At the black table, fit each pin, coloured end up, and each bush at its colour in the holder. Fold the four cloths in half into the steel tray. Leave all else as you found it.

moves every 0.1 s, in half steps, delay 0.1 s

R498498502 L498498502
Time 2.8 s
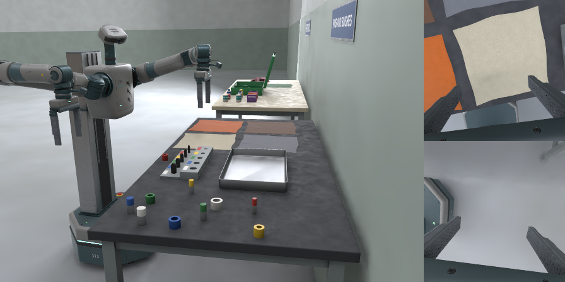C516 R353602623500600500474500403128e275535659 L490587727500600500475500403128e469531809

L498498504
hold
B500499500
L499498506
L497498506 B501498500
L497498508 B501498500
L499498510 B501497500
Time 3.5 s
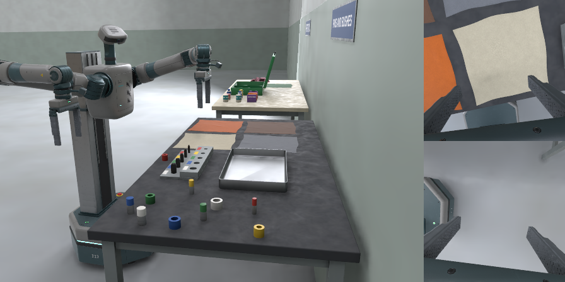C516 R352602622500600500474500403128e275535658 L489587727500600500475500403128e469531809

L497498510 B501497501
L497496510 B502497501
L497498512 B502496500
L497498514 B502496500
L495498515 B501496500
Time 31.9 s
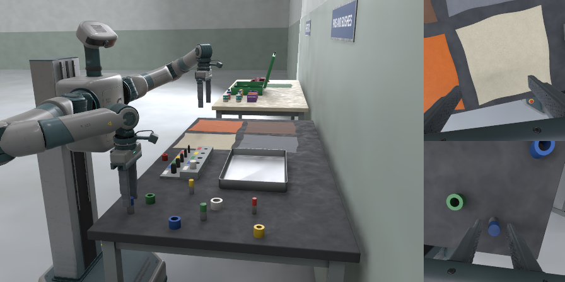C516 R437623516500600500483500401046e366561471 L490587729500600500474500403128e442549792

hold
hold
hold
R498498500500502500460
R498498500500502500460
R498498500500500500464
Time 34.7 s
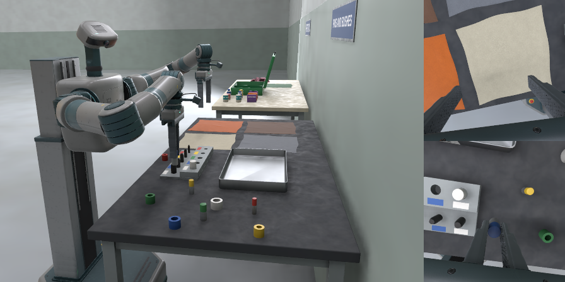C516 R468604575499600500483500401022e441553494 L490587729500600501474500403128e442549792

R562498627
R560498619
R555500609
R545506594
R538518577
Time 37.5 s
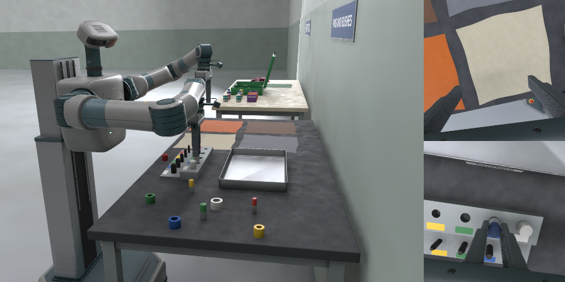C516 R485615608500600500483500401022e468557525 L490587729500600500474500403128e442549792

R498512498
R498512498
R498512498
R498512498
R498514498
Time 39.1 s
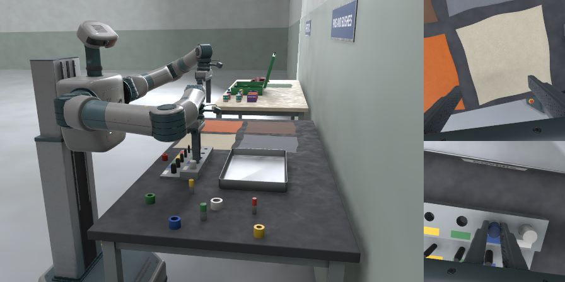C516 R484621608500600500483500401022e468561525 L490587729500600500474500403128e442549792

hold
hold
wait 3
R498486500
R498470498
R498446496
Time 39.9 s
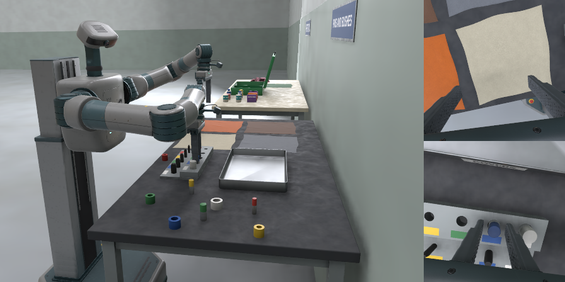C516 R484621607500600500483500401042e468561525 L490587729500600500474500403128e442549792

R497428486
R502430456
R504444421
R508468391
R508484373
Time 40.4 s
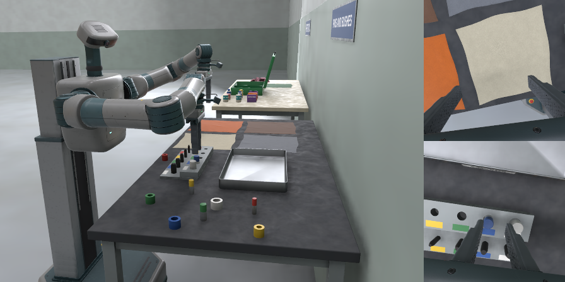C516 R485609602500600500483500401042e465555521 L490587730500600500474500403128e442549792

R507494367
R507498367
R509498367
R509498367
R509498365
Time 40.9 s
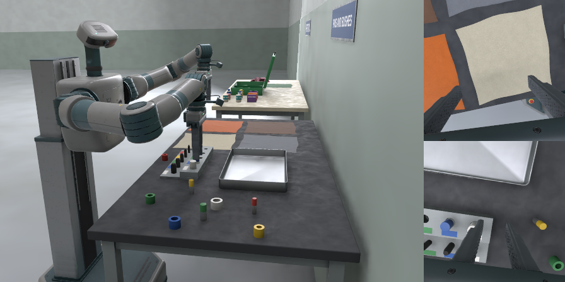C516 R487607577500600501483501401042e450556502 L490587729500600500474500403128e442549792

R509498365e417504434
R507500365e420502441
R509498367
R507498367
R509498367
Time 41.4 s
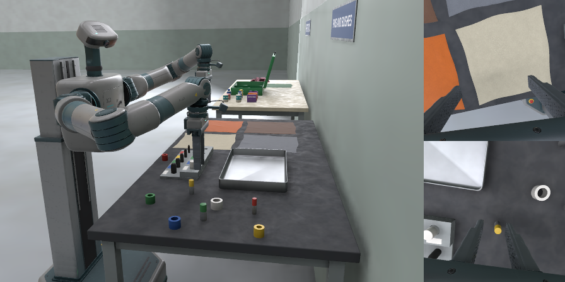C516 R490607550500600501483501401042e434557488 L490587729500600500474500403128e442549792

R509498367
R509500367
R509500368
R508500373
R507506383e458500482
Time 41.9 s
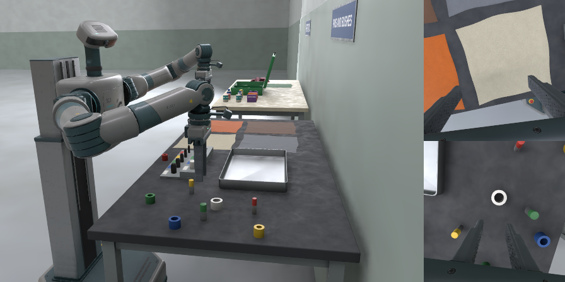C516 R492607524500600501483501401042e421559481 L490587729500600500474500403128e442549792

R506516399
R505528425498500498500
R503538447
R501536470
R499530486
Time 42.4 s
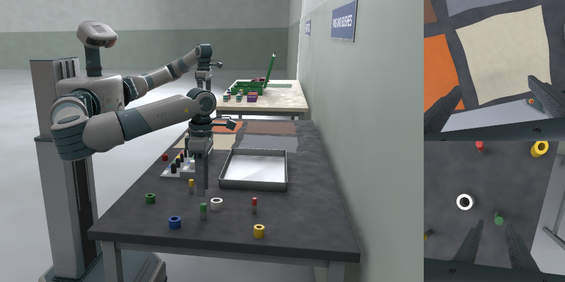C516 R494611505500600500483500401042e414560478 L490587729500600500474500403128e442549792

R499518494
R498508498
hold
hold
hold
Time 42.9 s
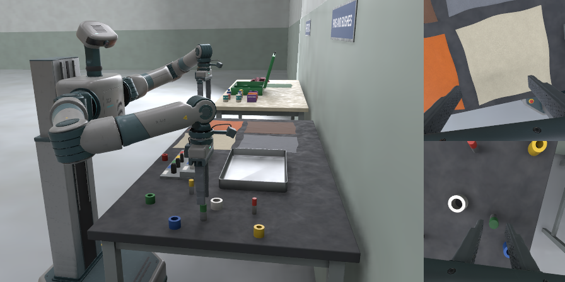C516 R494615503500600500483500401042e413561478 L490587729500600500474500403128e442549792

hold
hold
R498500502
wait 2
R500504502
R500512502
R500524502
R500532502
R498534500
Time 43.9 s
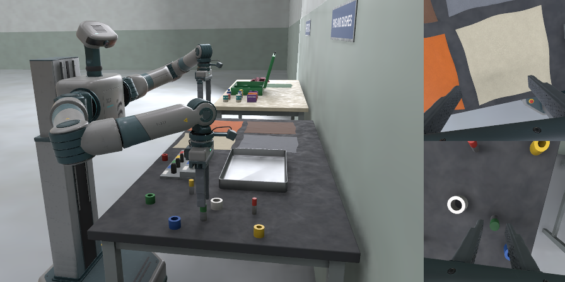C516 R494618504500600500483500401042e414562478 L490587729500600500474500403128e442549792

R500530500
R500524500
R500518500
hold
hold
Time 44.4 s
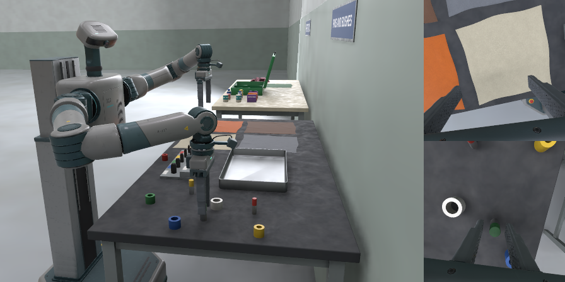C516 R494624504500600500483500401042e413565478 L490587729500600500474500403128e442549792

hold
R498498500500500500460
R498498500500500500460
R498498500500500500472
R498498502
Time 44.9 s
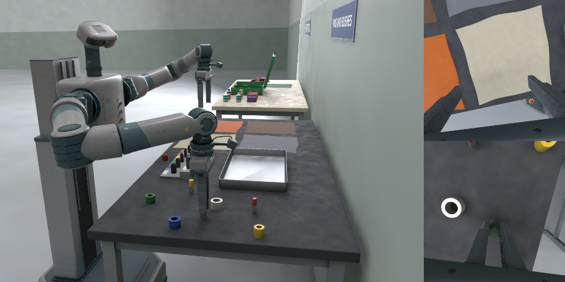C516 R494624504500600500483500401019e413565478 L490587729500600500474500403128e442549792

hold
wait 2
R498486500
R498470500
R498442500
R498420504
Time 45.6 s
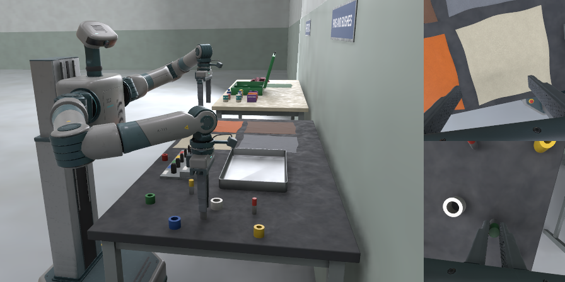C516 R494622504500600500483500401019e414564478 L490587729500600500474500403128e442549792

R497404526e519460508
R495404555
R492428587
R493456613
R492480627
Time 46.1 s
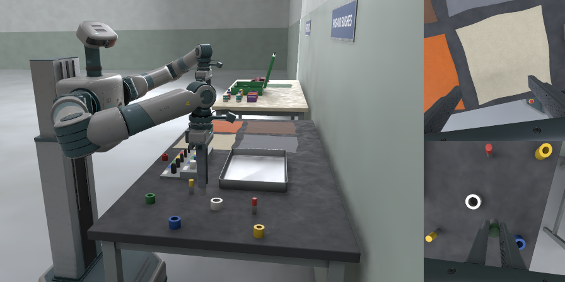C516 R494606513501600500483500401019e417558479 L490587729500600500474500403128e442549792

R491492635
R489496636
R489498638e568494538
R489498638e572492543
R489498638e577488551
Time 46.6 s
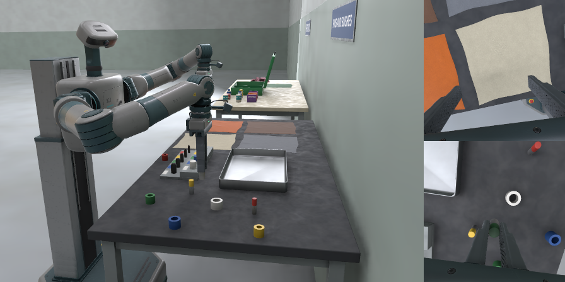C516 R492604539500600499483499401019e428557485 L490587729500600500474500403128e442549792

R489498638
R491496637
R491496637
R491498635
R489498636
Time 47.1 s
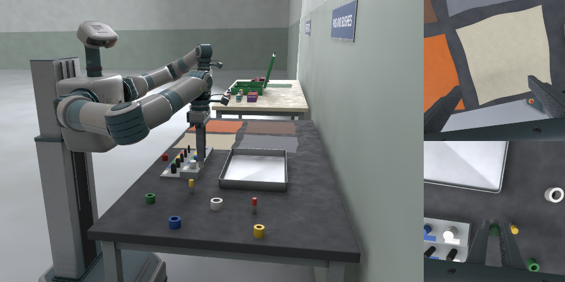C516 R491604567500600499483499401019e444555496 L490587729500600500474500403128e442550792

R489498636
R489498636
R489498638e578484601
R489496638
R491496635
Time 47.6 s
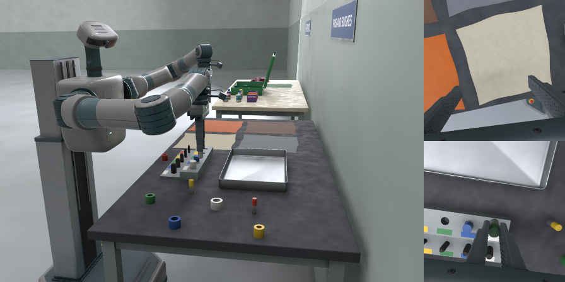C516 R489604594500600499483499401019e460553514 L490587729500600500474500403128e442550792

R490498628
R491500617
R491510599
R492520581
R493532553
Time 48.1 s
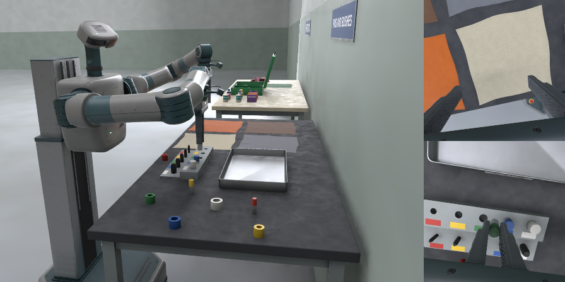C516 R488605618500600499483499401019e472550534 L490587729500600500474500403128e442549792

R495538531
R497536512
R498528504
R498516500
hold
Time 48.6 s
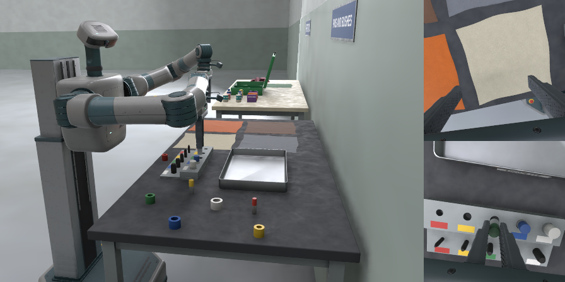C516 R487612624500600500483500401019e475554540 L490587729500600500474500403128e442549792

hold
hold
hold
hold
R498498496
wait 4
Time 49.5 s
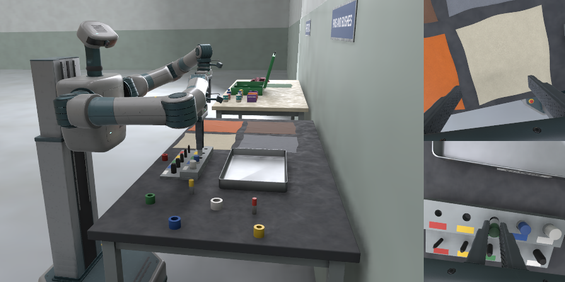C516 R487613624500600500483500401019e475555540 L490587729500600500474500403128e442549792

R498500498
R498504496
R498508496
R498512498
R498512498
R498512498
R498512498
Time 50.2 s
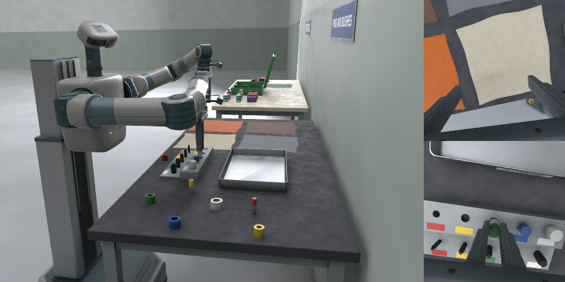C516 R487615623500600500483500401019e475556540 L490587729500600500474500403128e442549792

R498514498
R498514498
R496514498
R496512498
R498512500
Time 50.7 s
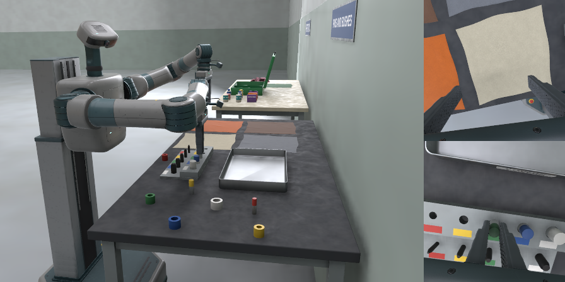C516 R487618623500600500483500401019e475559540 L490587729500600500474500403128e442549792

R498512500
R498512500
R498512498
R498514498
R498512498
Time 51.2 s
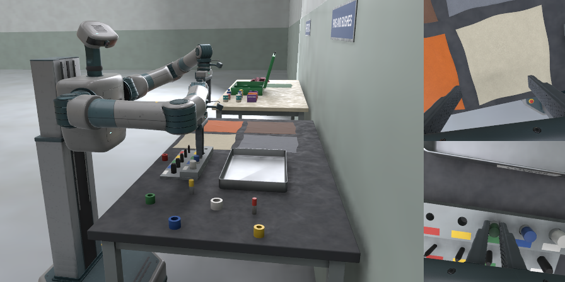C516 R487621623500600500483500401019e475560540 L490587729500600500474500403128e442549792

R498498498
hold
hold
hold
hold
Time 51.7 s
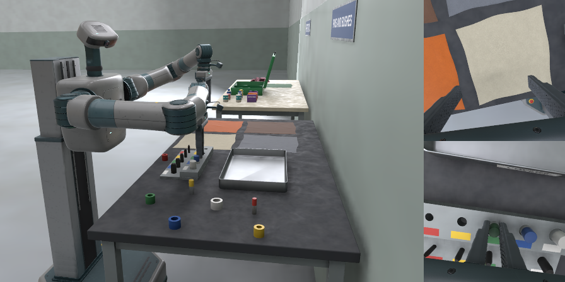C516 R487621623500600500483500401019e475561540 L490587729500600500474500403128e442549792

hold
R498498498500500500521
hold
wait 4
R498486498
R498470498
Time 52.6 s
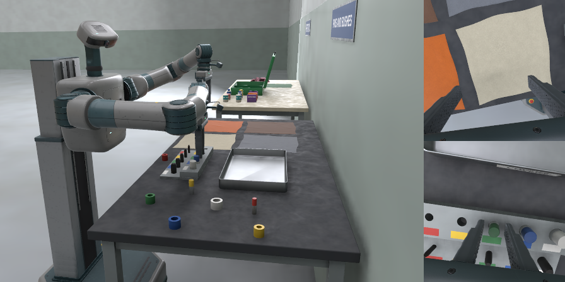C516 R487621623500600500483500401040e475561540 L490587729500600500474500403128e442549792

R498446496
R497428488
R494430456
R492444420
R489466391
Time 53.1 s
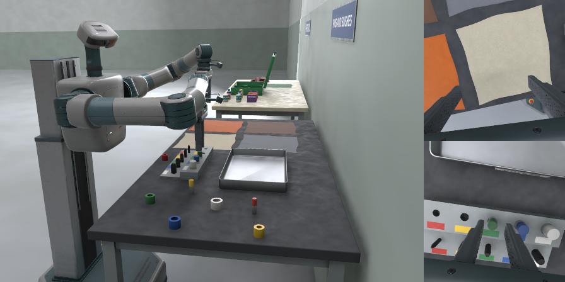C516 R487611621500600500483500401040e474555538 L490587730500600500474500403128e442549792

R488484375
R487494369
R487498367
R487498367
R487498367
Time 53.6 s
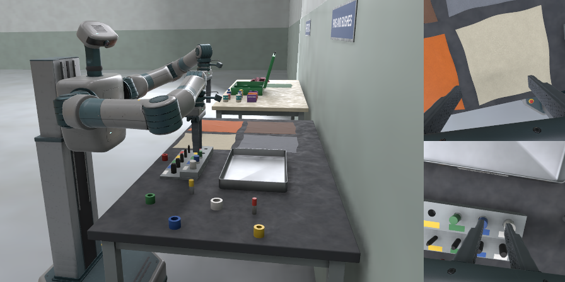C516 R486607598500600500483500401040e463554517 L490587729500600500474500403128e442549792

R487498365
R487498365
R487498367e407508414
R488500371e408502424
R489508383
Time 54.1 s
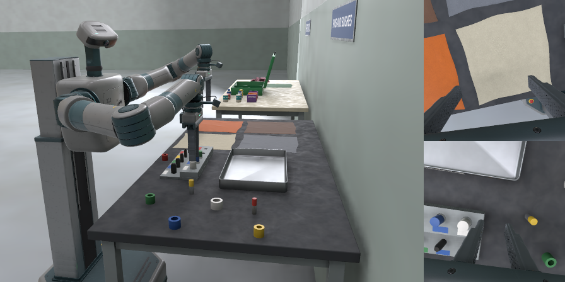C516 R484607572500600500483500401040e446557497 L490587729500600500474500403128e442549792

R490518398
R493530424
R495538448
R495538470
R496530484
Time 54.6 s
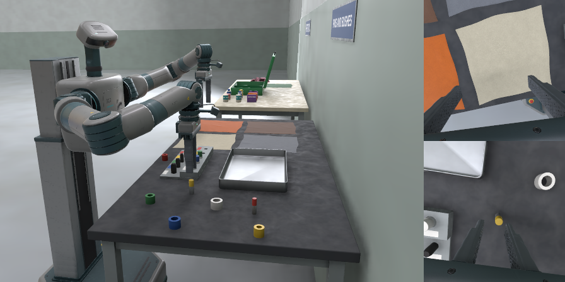C516 R482611553500600500483500401040e431559487 L490587729500600500474500403128e442550792

R497520494
hold
R498502500
hold
hold
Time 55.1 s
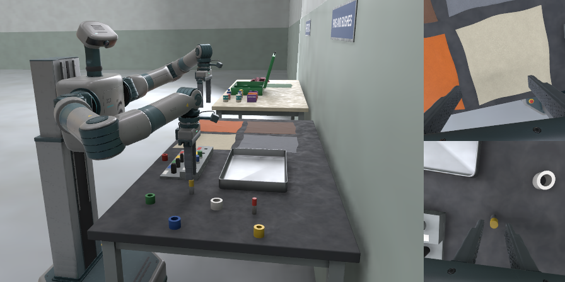C516 R482616551500600500483500401040e430562486 L490587729500600500474500403128e442550792

hold
hold
hold
R498498502
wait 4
R498506498
R500512498
R500524498
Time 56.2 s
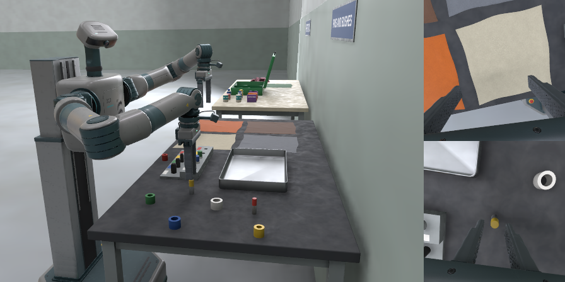C516 R482616551500600500483500401040e430562486 L490587729500600500474500403128e442550792

R500532498
R498536498
R498532498
R498524498
R498516500
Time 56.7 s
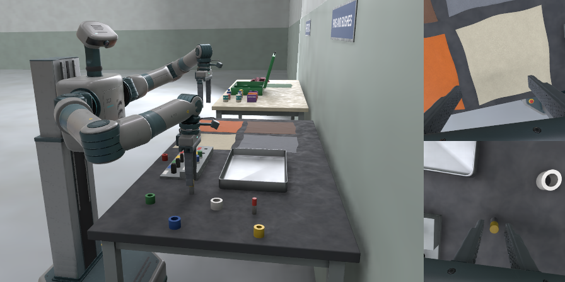C516 R483621551500600500483500401040e429565486 L490587729500600500474500403128e442550792

hold
hold
hold
R498500500500500500460
hold
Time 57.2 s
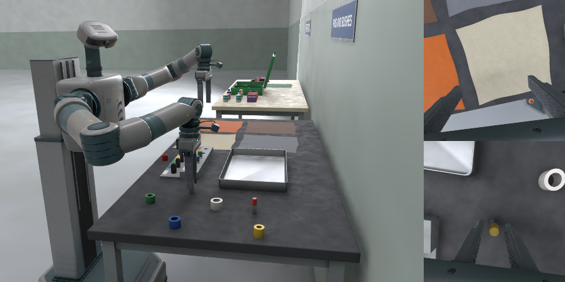C516 R482624551500600500483500401040e429566486 L490587729500600500474500403128e442550792

hold
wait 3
R500486498
R500470498
R500442500
R499420506
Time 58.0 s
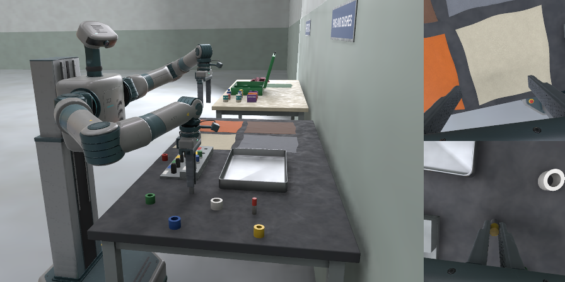C516 R483622551500600500483500401016e429565486 L490587729500600500474500403128e442550792

R499406526
R503406554
R506430588e573456551
R509458614e589468566
R508480630e596476577
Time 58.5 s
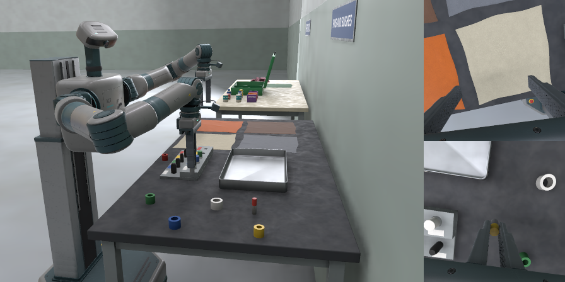C516 R483606558500600500483500401016e436557490 L490587729500600500474500403128e442549792

R509492636e597484585
R509496638
R509498638
R509498638
R509498638
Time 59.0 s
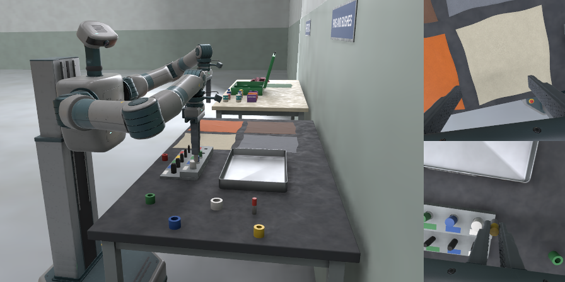C516 R486604584500600499483499401016e455553507 L490587729500600500474500403128e442549792

R509496638
R509496638
R511496638
R509498636
R508498628
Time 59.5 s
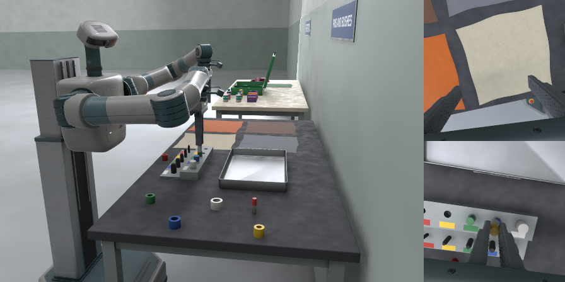C516 R488604612500600499483499401016e471551531 L490587729500600500474500403128e442549792

R507500618
R506508600
R504520582
R503532556e515518551
R501540532e509520527
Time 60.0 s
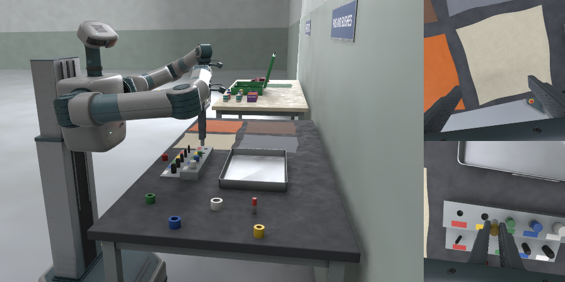C516 R490605635500600499483499401016e478550552 L490587730500600500474500403128e442549792

R499536514
R498528504
R498516500
hold
hold
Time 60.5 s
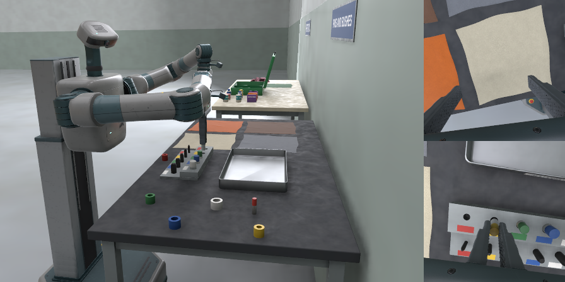C516 R490612639500600500483500401016e479554555 L490587729500600500474500403128e442549792

hold
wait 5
R496500498
R496504498
R494508499
R496512498
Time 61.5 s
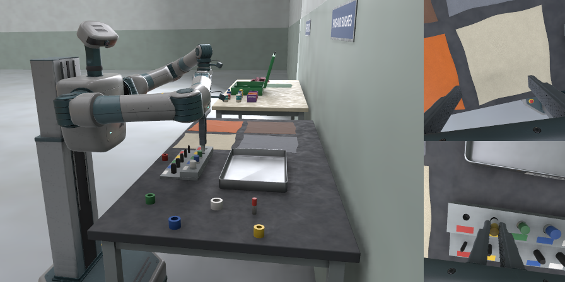C516 R490613639500600500483500401016e480554555 L490587729500600500474500403128e442549792

R496512498
R498512498
R498512500
R498512500
R498512500
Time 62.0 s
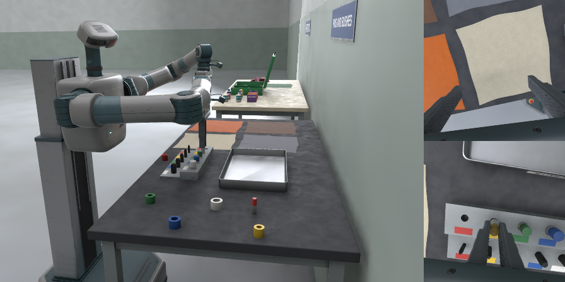C516 R490616639500600500483500401016e480556555 L490587729500600500474500403128e442549792

R498514498
R498514498
R498514498
R498512498
R498512498
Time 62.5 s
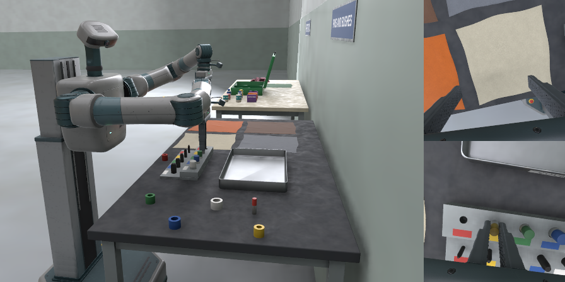C516 R490619639500600500483500401016e480558555 L490587729500600500474500403128e442549792

R498512498
R498514498
R498510498
R498498498
hold
